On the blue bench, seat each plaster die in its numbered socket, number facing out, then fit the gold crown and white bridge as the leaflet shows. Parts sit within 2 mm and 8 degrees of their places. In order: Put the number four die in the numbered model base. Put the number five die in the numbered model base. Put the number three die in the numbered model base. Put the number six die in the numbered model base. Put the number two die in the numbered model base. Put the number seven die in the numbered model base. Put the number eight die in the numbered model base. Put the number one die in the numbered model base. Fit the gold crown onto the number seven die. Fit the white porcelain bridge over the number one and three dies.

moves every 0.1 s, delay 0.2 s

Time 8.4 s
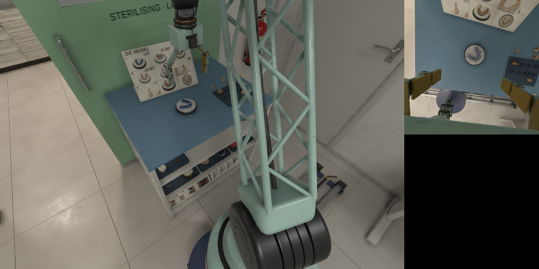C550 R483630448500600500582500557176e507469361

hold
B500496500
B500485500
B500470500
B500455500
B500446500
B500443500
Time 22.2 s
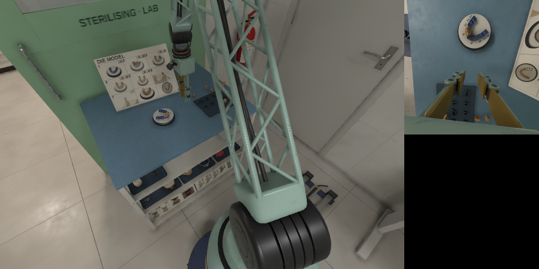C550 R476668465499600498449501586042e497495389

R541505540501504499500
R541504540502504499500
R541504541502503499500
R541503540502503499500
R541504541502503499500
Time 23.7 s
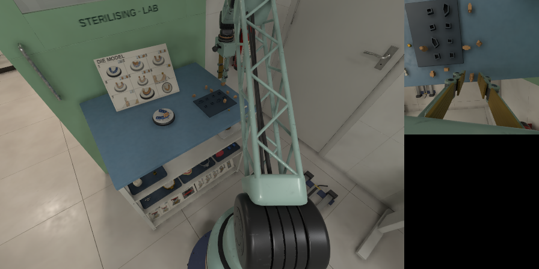C550 R534675521500600498462502593042e533533418

hold
R499500500501501500500
hold
hold
R499504500500499500487
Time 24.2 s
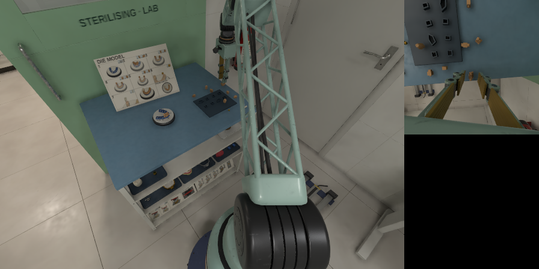C550 R535677522500600500463500593042e534534419

R499509500
R500513500500499500500
R500513500
R500511500
R500509500
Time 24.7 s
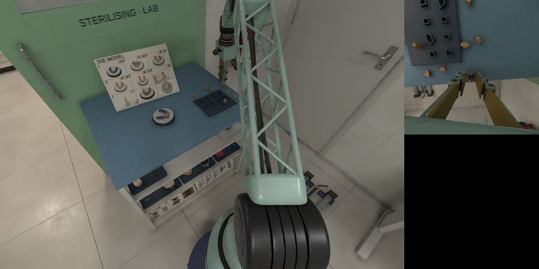C550 R535680522500600500462500592029e534536420

R500505500
R500503500
R500502500
R500501500500500500480
hold
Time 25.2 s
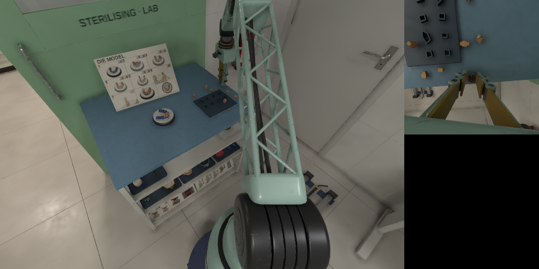C550 R535684522500600500462500592029e534538421

hold
R500501500
hold
hold
hold
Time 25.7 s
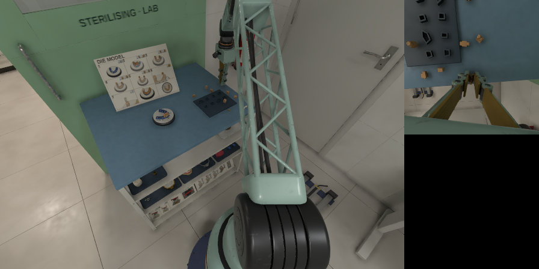C550 R535684522500600500462500592016e534539421

hold
R500494500
R500487500
R498478498500501500500
R494474495500502500500
R486474487500506500500
R477475480499511500500
R467480471499515500500
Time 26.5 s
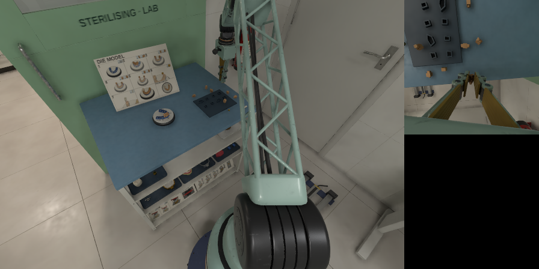C550 R534677521500600500463499593016e533533418

R460484466499518500500
R457489462498519500500
R456493461498519500500
R455497461498520500500
R454498461498520501500
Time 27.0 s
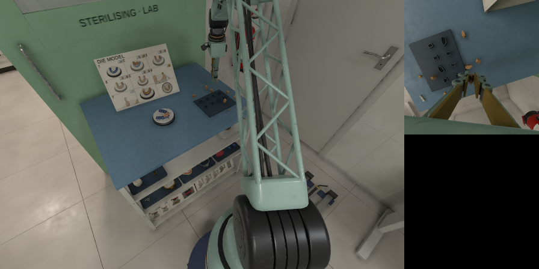C550 R517667507500600502489498599016e523515408

R454499461498519501500
R455500460498519501500
R455500460498519501500
R455500460498519501500
R455500461498519501500
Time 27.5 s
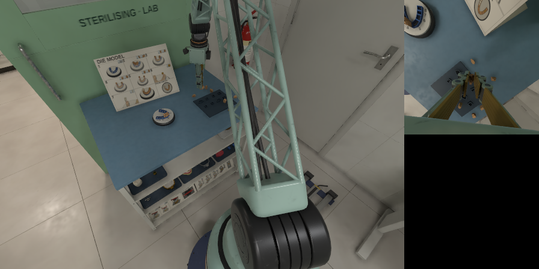C550 R494666486501600502525498597016e509503398

R455500461498519501500
R455500461498518501500
R455500461499518501500
R455500461499518501500
R456500461499518501500
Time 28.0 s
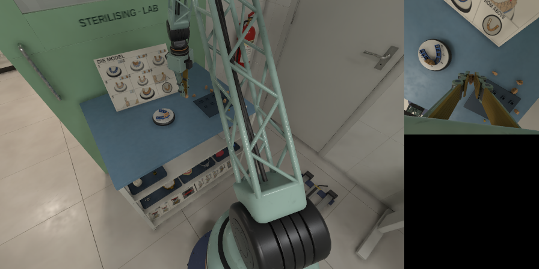C550 R470666466501600501556499583016e495496388

R462502466498515501500
R468506473498512501500
R479507482498508501500
R489507490499504501500
R496505496
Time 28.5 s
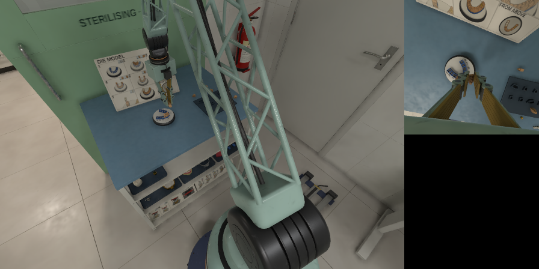C550 R450667449501600501577498564016e481492379

hold
hold
hold
hold
R500502500500501500500
